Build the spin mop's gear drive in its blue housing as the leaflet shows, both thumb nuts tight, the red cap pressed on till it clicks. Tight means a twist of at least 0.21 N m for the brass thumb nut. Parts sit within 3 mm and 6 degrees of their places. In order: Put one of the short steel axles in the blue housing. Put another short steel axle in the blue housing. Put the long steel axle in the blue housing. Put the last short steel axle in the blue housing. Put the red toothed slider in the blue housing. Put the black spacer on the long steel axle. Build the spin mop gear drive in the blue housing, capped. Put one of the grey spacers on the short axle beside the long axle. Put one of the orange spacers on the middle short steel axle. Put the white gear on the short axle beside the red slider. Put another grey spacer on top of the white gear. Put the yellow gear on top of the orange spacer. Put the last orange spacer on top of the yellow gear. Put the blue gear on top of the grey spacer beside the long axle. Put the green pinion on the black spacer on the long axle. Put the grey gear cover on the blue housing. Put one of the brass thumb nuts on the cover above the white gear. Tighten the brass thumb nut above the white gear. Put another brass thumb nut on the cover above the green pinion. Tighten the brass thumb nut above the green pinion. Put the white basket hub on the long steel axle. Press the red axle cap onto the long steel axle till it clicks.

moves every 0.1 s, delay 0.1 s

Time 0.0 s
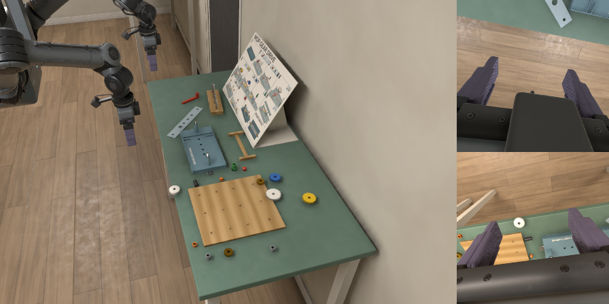C540 R418701511500600500472500596094e368599464 L423685611500600500528500404094e360608650

hold
B501500503
B503501511
B505503522
B508505532
B511507542
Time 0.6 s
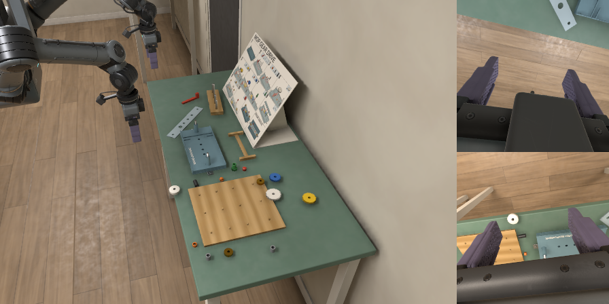C540 R423701521500600500466500594094e376599470 L422685620500600500534500406094e356608655

B513508551
B515509559
B517510565
B518510570
B518511574
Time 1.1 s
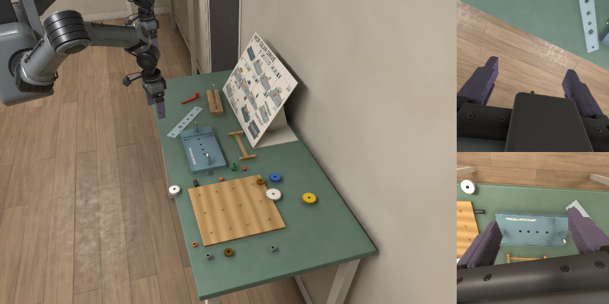C540 R437701559500600500446500584094e403599499 L414685656500600500555500416094e341608674

B519512577
B519512577
B519512577
B518511574
B517511570
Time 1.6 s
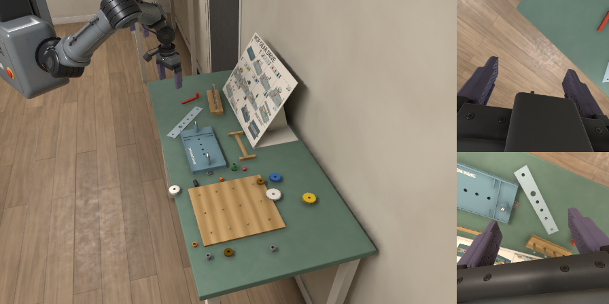C540 R442701610500600500423500564094e427599543 L391685696500600500577500436094e316608692

B516510565
B515509558
B513507550
B511506542
B508504532
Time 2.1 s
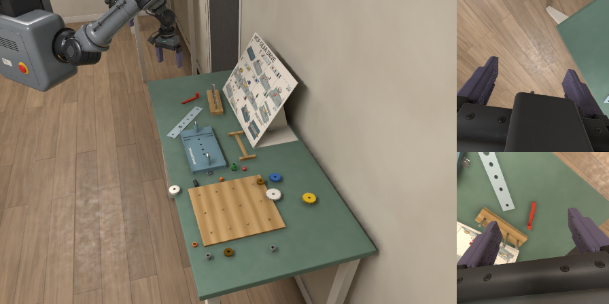C540 R436701647500600500411500546094e435599578 L368685720500600500589500454094e296608700

B505503521
B502502510
hold
hold
hold
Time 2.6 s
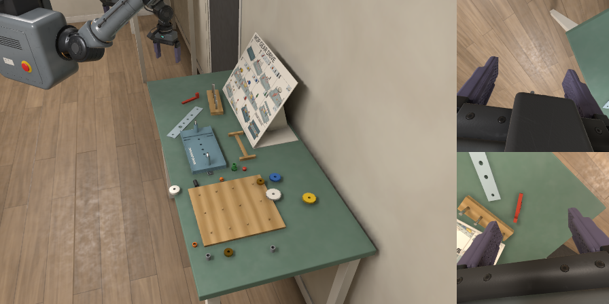C540 R434701653500600500410500543094e436599584 L363685723500600500590500457094e291608701

hold
hold
R500497500 L500497500
R500490500e500491500 L500490500e500491500
R500482500e500482500 L500482500e500482500
R501477501e500478500 L501477500e500478500
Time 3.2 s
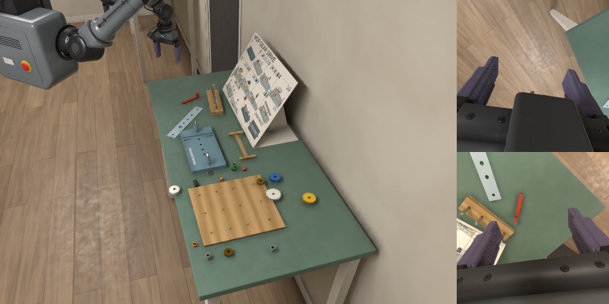C540 R434697653500600500410500543094e436595584 L363682723500600500590500457094e291604701

R500477500e499478500 L500477500e500478499
R500479500e500479500 L500480500e500479500
R500485500e502482502 L500486500e500483502
Re501491502 L500494500
hold
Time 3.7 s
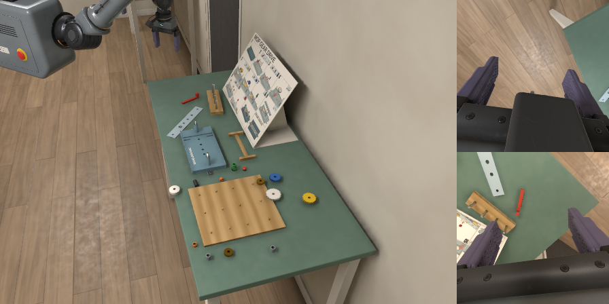C540 R434687653500600500410500543094e436585585 L363671723500600500590500457094e292594701

hold
hold
R500499500
R501500499
R507505497500497500500
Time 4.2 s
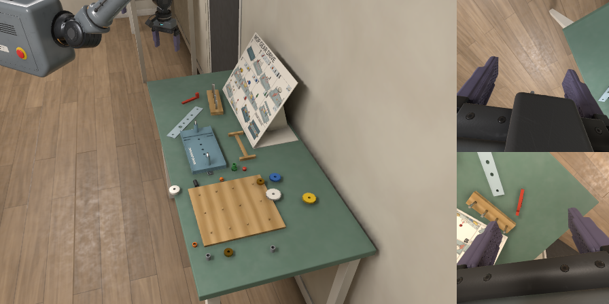C540 R434687653500600500410500543094e436585584 L363671723500600500590500457094e292594701

R516511495500494500500
R528519492500490500500
R537525489500486500500
R540528487500484500500
R541528487500484500500
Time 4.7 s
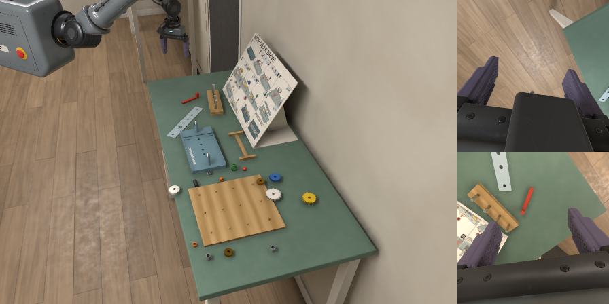C540 R448696649500600500403500526094e440591583 L363671723500600500590500457094e291594701

R541528487500484499500
R541527487501484499500
R541528487501485500500
R541528487500485499500e507512510
R540527487500485499500
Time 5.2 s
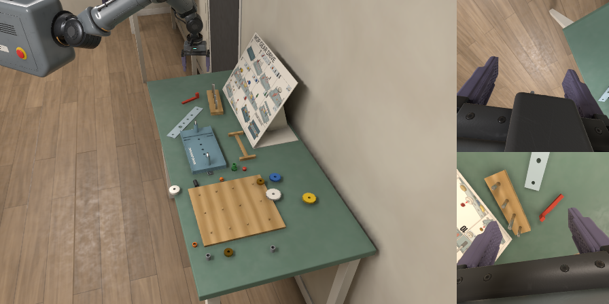C540 R471712642499600500400499496094e445599586 L363671723500600500590500457094e292594701

R538525489500485499500
R530520491500488499500
R521514494500492500500
R512508497501496500500
R506504498501498499500
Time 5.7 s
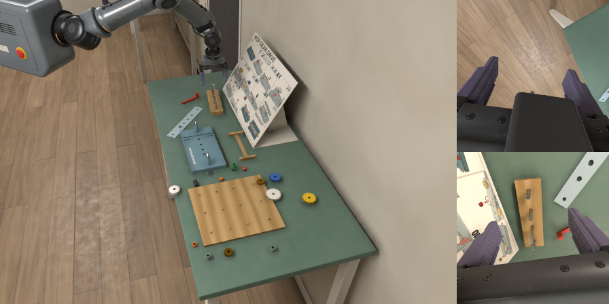C540 R487723637500600500404499474094e448606591 L363671723500600500590500457094e292594701

R502501499500499499500
hold
R500500501
hold
hold
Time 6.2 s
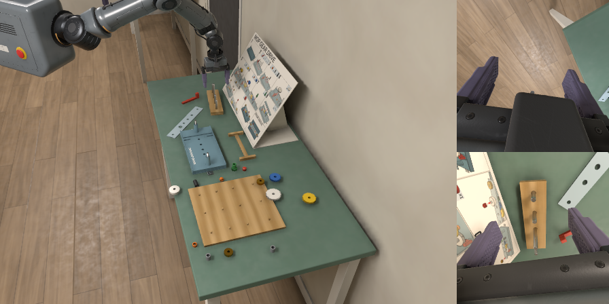C540 R488724636500600500404500472094e448606591 L363671723500600500590500457094e292594701

hold
R499506499500500500460
R499512498500500500460
R500516497500500500460
R500517498
R500519498
